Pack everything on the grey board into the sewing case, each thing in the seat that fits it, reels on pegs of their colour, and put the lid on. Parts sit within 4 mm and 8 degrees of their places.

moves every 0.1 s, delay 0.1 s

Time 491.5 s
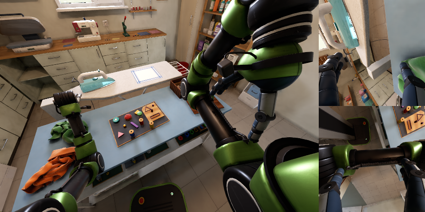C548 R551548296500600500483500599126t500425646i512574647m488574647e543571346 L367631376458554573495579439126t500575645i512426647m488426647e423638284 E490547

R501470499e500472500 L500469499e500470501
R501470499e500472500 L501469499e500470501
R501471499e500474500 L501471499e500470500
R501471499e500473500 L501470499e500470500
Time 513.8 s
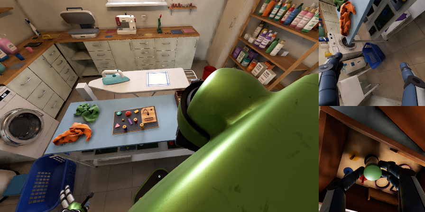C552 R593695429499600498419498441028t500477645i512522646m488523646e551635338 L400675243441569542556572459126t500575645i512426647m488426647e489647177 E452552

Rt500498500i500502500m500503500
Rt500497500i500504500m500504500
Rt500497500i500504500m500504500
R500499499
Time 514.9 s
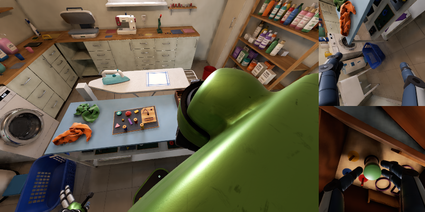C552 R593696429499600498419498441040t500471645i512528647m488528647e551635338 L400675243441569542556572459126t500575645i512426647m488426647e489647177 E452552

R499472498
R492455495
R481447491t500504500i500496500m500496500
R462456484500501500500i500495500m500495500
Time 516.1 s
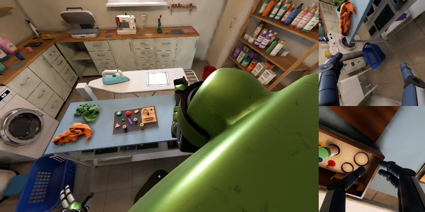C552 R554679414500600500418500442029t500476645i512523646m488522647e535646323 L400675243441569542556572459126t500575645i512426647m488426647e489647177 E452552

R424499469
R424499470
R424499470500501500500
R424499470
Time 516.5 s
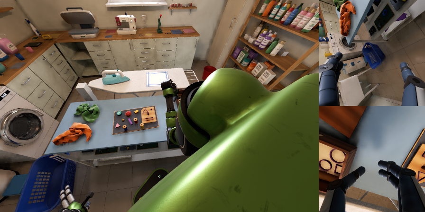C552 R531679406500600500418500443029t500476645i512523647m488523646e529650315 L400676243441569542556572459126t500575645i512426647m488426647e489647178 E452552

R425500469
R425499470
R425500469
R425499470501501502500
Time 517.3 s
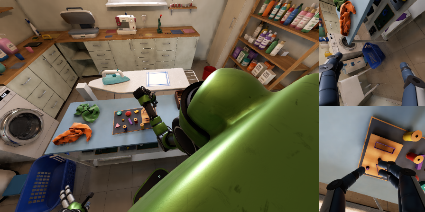C552 R485679388499600503417501444029t500476645i512523647m488523646e517651308 L400676243441569542556572459126t500575645i512426647m488426647e490647177 E452552

R425503470504500504500
R425507470501501503500
R426511471499501501500
R430519473496501499500
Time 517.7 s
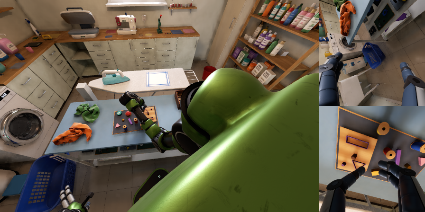C552 R462681380495600508417500445029t500476645i512523647m488523646e510649307 L400676243441569542556572459126t500575645i512426647m488426647e490647178 E452552

R437526475495500498500
R451532480495500497500
R465535486496500497500
R480532491497500498500
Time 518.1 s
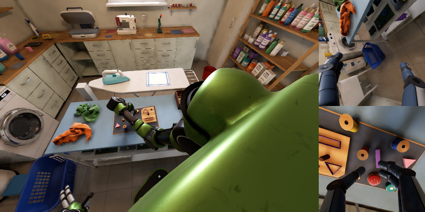C552 R444689373498600503417500445029t500476645i512523647m488523646e499645309 L400676243441569542556572459126t500575645i512426647m488426647e490647178 E452552

R490527495497500499500
R497518498
R500511499
R501505500
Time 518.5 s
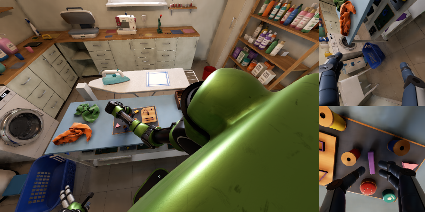C552 R440697371500600500417500445029t500476645i512523647m488523646e495643310 L400676243441569542556572459126t500575645i512426647m488426647e490647178 E452552

R501502500500500500500
hold
hold
hold
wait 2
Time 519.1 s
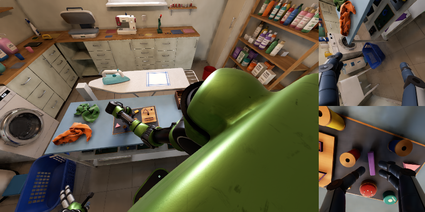C552 R440698371500600500416500445029t500476645i512523647m488523646e495643310 L400676243441569542556572459126t500575645i512426647m488426647e490647178 E452552

hold
R501500500
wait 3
R501506499
R502513499
R502517499
R501517499t500503500i500496500m500496500
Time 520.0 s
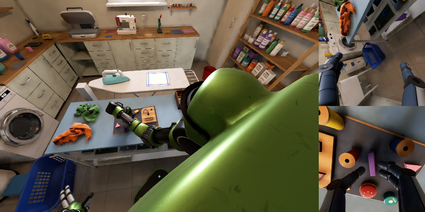C552 R440699371500600500417500445029t500476645i512523647m488523646e495643310 L400676243441569542556572459126t500575645i512426647m488426647e490647178 E452552

R501512499t500504500i500495500m500495500
R500507499t500504500
R501503499t500504500i500495500m500495500
Rt500504500i500495500m500495500
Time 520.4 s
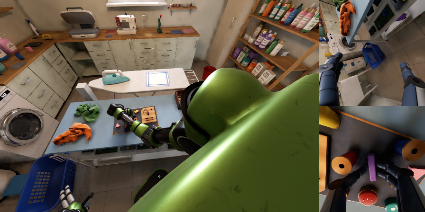C552 R440704371500600500416500445021t500480645i512518647m488518646e495643310 L400676243441569542556572459126t500575645i512426647m488426647e490647178 E452552

R501500500t500504500i500495500m500495500
Rt500504500i500495500m500495500
Rt500502500i500495500m500495500
Rt500502499i500498499m500498499
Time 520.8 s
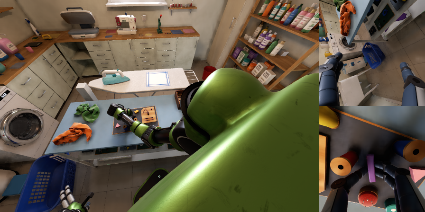C552 R440704371500600500416500445013t500483646i512514647m488514647e495643310 L400676243441569542556572459126t500575645i512426647m488426647e490647178 E452552

Rt500505498i500497498m500497498
hold
R501497499t500507498i500496499m500496499
R501488499
R501475499500499500500i500495499m500495499
R504458500500496500500
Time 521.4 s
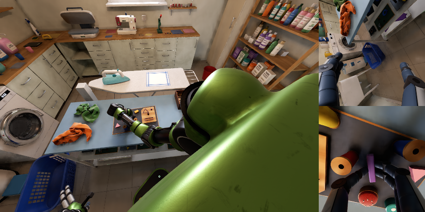C552 R440704371500600500416500445012t500485645i512514647m488514647e495643310 L400676243441569542556572459126t500575645i512426647m488426647e490647178 E452552

R511448501500491500500
R526454503500480500500
R542468504500468500500
R554484506500458500500
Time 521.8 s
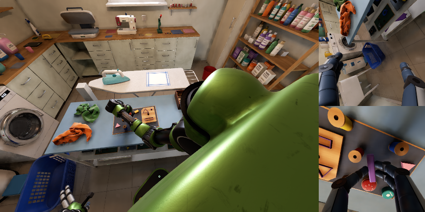C552 R443691372500600500421500439012t500485645i512514647m488514647e498645309 L400676243441569542556572459126t500575645i512426647m488426647e490647178 E452552

R560494507500453499500
R562500507501451499500
R561503507501451499500
R559507507501453500500
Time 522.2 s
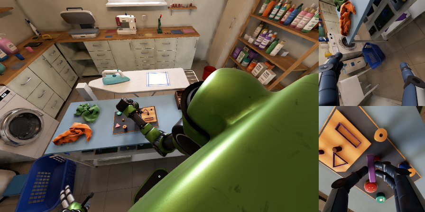C552 R459687374500600499456499410012t500485645i512514647m488514647e512651301 L400675243441569542556572459126t500575645i512426647m488426647e490647178 E452552

R555511507501456500500
R547516506502463500500
R537521504502471500500
R524522502501481500500
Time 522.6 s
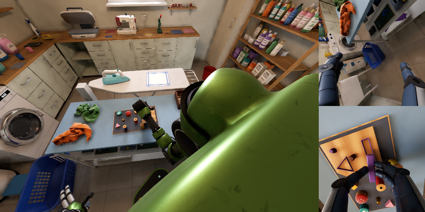C552 R475690376500600499502499400012t500485645i512514647m488514647e526655292 L400676243441569542556572459126t500575645i512426647m488426647e490647178 E452552

R514520501
R506515500
hold
R501505499
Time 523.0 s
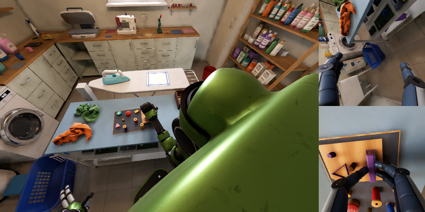C552 R481697377500600500518500402012t500485645i512514647m488514647e529655287 L400676244441569542556572459126t500575645i512426647m488426647e490647178 E452552

hold
hold
hold
hold
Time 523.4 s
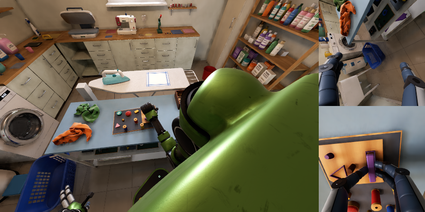C552 R481698377500600500518500402012t500485645i512514647m488514647e530655287 L400676243441569542556572459126t500575645i512426647m488426647e490647178 E452552

R501500499503500501500
R501500498505500501500
R501501497507501501500
R501501497507501501500
R501505497506501501500t500504499
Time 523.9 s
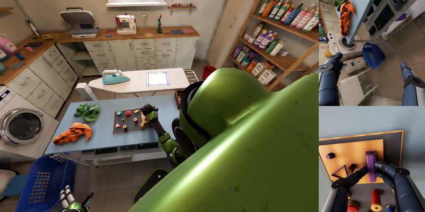C552 R482698376499600506517506402012t500485645i512514647m488514647e531655284 L400676243441569542556572459126t500575645i512426647m488426647e490647178 E452552

R500508498t500503499i500496498m500496498
R500508498t500501500i500499500m500499500
Rt500499500i500501500m500501500
Rt500498500i500503500m500503500
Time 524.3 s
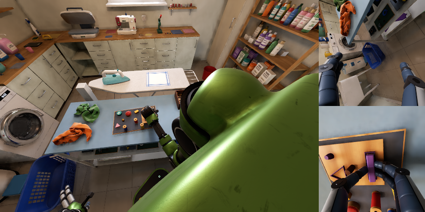C552 R482700376499600509517509402013t500484646i512514647m488514647e533655282 L400676244441569542556572459126t500575645i512426647m488426647e490647178 E452552

Rt500497500i500504500m500504500
R501500500t500496500i500505500m500505500
Rt500497500i500505500m500505500
Ri500503500m500503500
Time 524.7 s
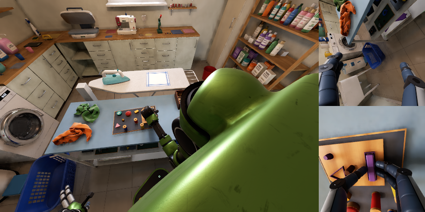C552 R482701376499600509517509402021t500480646i512518647m488518647e533655282 L400676244441569542556572459126t500575645i512426647m488426647e490647178 E452552

hold
hold
R497488499t500498500i500502500m500502500
R492477499500501500500
R477467499499501500500t500498500
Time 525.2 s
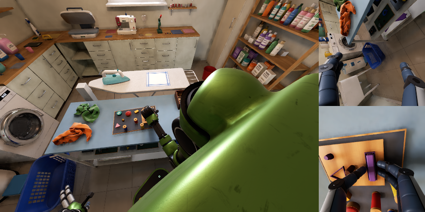C552 R481700376499600509517509402025t500478646i512521647m488521647e533655282 L400676243441569542556572459126t500575645i512426647m488426647e490647178 E452552

R462465498498502500500
R446469498497503500500
R436477498497504500500
R430485498497504500500
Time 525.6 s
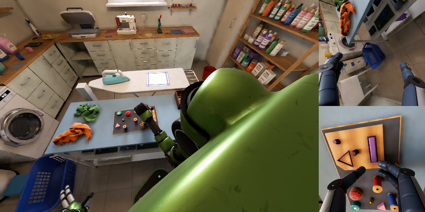C552 R470690376499600507515507401028t500477646i512522647m488522647e528655288 L400676244441569542556572459126t500575645i512426647m488426647e489647178 E452552

R427491497497504500500
R426496497497504500500
R426499497497504500500
R429503497497504500500
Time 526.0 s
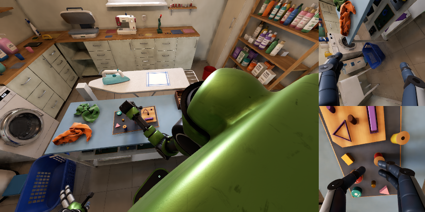C552 R448688375500600504510504401028t500477646i512522647m488522647e515652299 L400676243441569542556572459126t500575645i512426647m488426647e490647178 E452552

R435506497497503500500
R445510498497503500500
R457514498
R472516498
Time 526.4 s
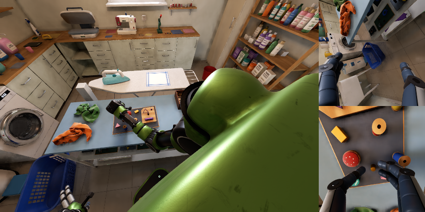C552 R429690375501600501507501400028t500477646i512522647m488522647e501647306 L400676243441569542556572459126t500575645i512426647m488426647e490647178 E452552

R485516499
R495513499
R499508500
hold
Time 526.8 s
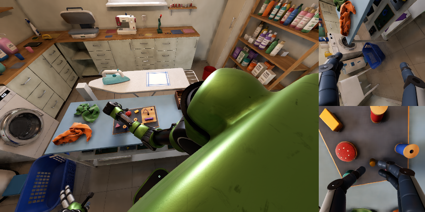C552 R424695375501600500506500400028t500477646i512522647m488522647e496644308 L400676243441569542556572459126t500575645i512426647m488426647e490647178 E452552

R501502499
hold
hold
hold
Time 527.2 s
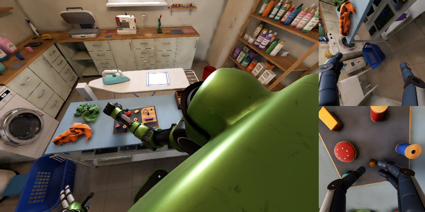C552 R424696375500600500506500400028t500477646i512522647m488522647e496644308 L400676243441569542556572459126t500575645i512426647m488426647e490647178 E452552

hold
R501508500
R501517500t500504500i500495500m500495500
R501523500t500505500i500494500m500494500
R501523500t500505500
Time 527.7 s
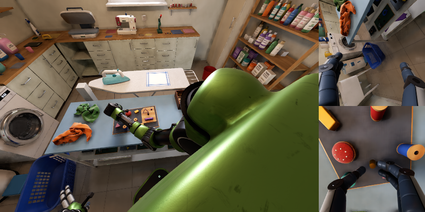C552 R424699375500600500506500400022t500480646i512519647m488519647e496644308 L400676243441569542556572459126t500575645i512426647m488426647e490647178 E452552

R501517500t500505500i500494500m500494500
Rt500505500i500494500m500494500
Rt500505500i500494500m500494500
Rt500505500i500494500m500494500
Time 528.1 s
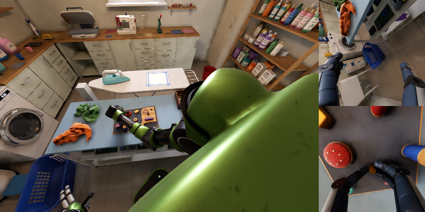C552 R424704375500600500506500400012t500484646i512514647m488514647e496644308 L400676243441569542556572459126t500575645i512426647m488426647e490647178 E452552

Rt500502499i500498499m500498499
Rt500505498i500496498m500496498
Rt500506497i500495497m500495497
Rt500507498i500494498
R501498500
R504489501t500506498
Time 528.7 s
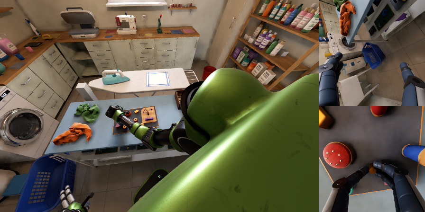C552 R424704375500600500506500400009t500486645i512512647m488512647e496644308 L400676243441569542556572459126t500575645i512426647m488426647e490647178 E452552

R508479503
R521469509500501501500
R534465515
R549469522499501500500
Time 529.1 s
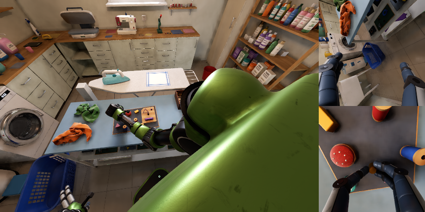C552 R426699376500600500506500400009t500486646i512512647m488512647e497645308 L400676243441569542556572459126t500575645i512426647m488426647e490647178 E452552

R558476526499501500500
R563484529
R565490530499502500500
R566494530
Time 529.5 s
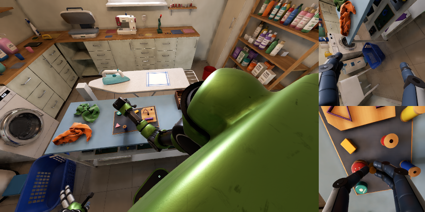C552 R443691384499600499505499400009t500486646i512512647m488512647e507648308 L400676243441569542556572459126t500575645i512426647m488426647e490647178 E452552

R566497530499502499500
R567499530
R566500530
R564502529500501500500
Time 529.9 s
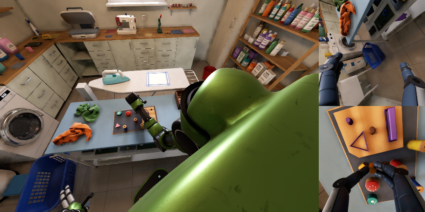C552 R463690393500600498503498400009t500486646i512512647m488512647e515650308 L400676243441569542556572459126t500575645i512426647m488426647e490647178 E452552

R559503527500502500500
R551504523
R542507518
R528510512
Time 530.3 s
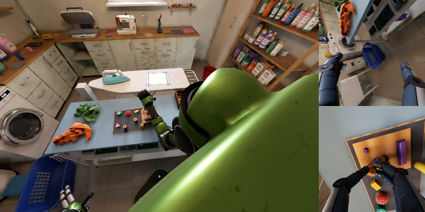C552 R478691401499600498502498400009t500486646i512512647m488512647e518651309 L400675243441569542556572459126t500575645i512426647m488426647e490647178 E452552

R516512506
R508510503
R503507500
hold
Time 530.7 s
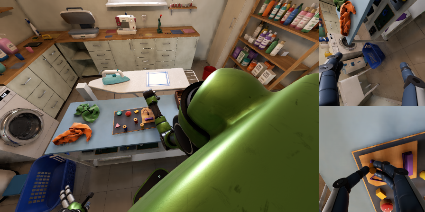C552 R485694404500600498501498400009t500486646i512512647m488512647e520651310 L400676243441569542556572459126t500575645i512426647m488426647e490647177 E452552

hold
R500500499
hold
hold
hold
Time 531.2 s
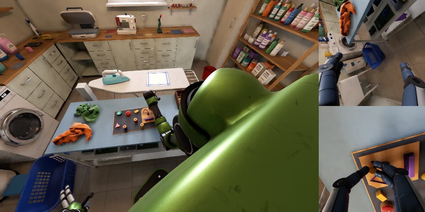C552 R486695404500600498501498400009t500486646i512512647m488512647e521651309 L400676243441569542556572459126t500575645i512426647m488426647e490647178 E452552

R499500498500500498500
R499502498501500496500
R498505497501500496500
R499508498
R500511498i500493497m500496499
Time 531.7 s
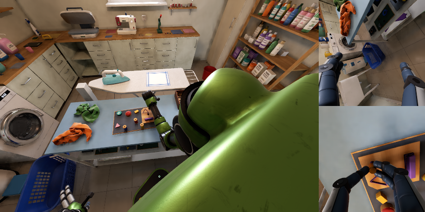C552 R485696404503600498501498400009t500486646i512512647m488512647e520651309 L400676243441569542556572459126t500575645i512426647m488426647e490647178 E452552

R500512499
R500510499
R500507499
hold
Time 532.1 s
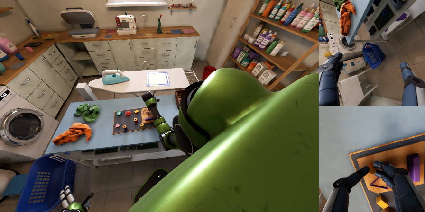C552 R485700404504600499501498400009t500486646i512512647m488512647e520651309 L400676243441569542556572459126t500575645i512426647m488426647e490647178 E452552

Rt500504498i500495498m500497499
hold
hold
Rt500503499i500498499m500499499
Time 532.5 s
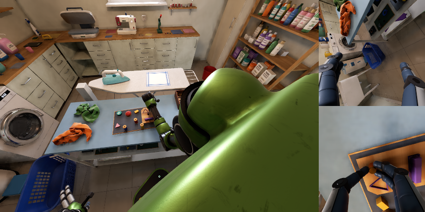C552 R485701404504600499501499400009t500486645i512512647m488512647e520651309 L400676243441569542556572459126t500575645i512426647m488426647e490647178 E452552

Rt500500501i500499500m500499500
Rt500499500i500501500m500502500
Rt500497500i500503500m500503500
Rt500496500i500504500m500504500
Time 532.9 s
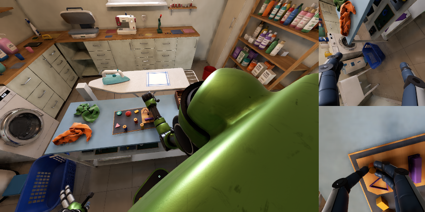C552 R485701404504600499501499400011t500484646i512513647m488513647e520651309 L400676243441569542556572459126t500575645i512426647m488426647e490647178 E452552

Rt500495500i500506500m500506500
Rt500498500i500504500m500504500
hold
hold
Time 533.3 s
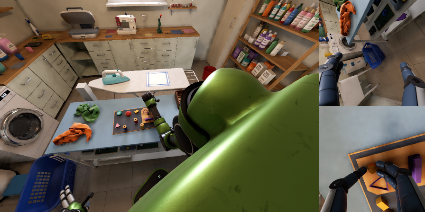C552 R485701404504600499501499400021t500480646i512518647m488518647e520651309 L400676243441569542556572459126t500575645i512426647m488426647e490647178 E452552

hold
R498493499t500492500i500508500m500508500
R494483498t500484500i500516500m500516500
R481475497t500483500i500517500m500517500
R464472494
R446475491500501501500i500506499
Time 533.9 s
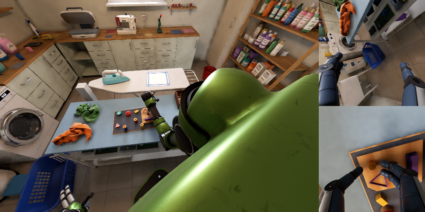C552 R482696403504600499501499400049t500466646i512532647m488532647e518650310 L400675243441569542556572459126t500575645i512426647m488426647e490647178 E452552

R434482490
R428490489501502501500
R426495488
R425498488501501501500
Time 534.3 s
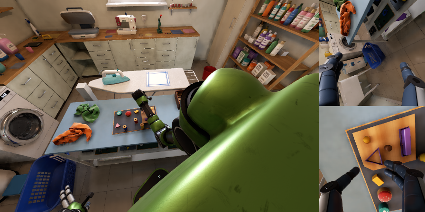C552 R463691401503600499500499400056t500463646i512536646m488536647e509647314 L400676243441569542556572459126t500575645i512426647m488426647e490647178 E452552

R425499488500501502500
R425499488500501502500
R424500488
R426500488501501502500
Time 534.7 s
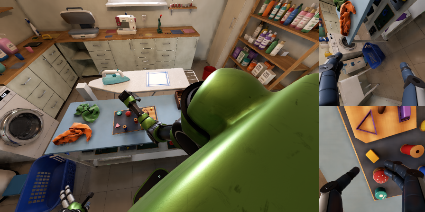C552 R443691398502600499499499400056t500463646i512536646m488536647e500643317 L400676243441569542556572459126t500575645i512426647m488426647e490647177 E452552

R429501488
R436502489
R445504491
R459507493500501501500
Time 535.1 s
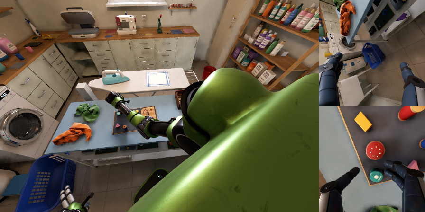C552 R422692395501600500498500400056t500463646i512536646m488536647e487634321 L400676243441569542556572459126t500575645i512426647m488426647e490647177 E452552

R474510495
R487511497
R495509498
hold
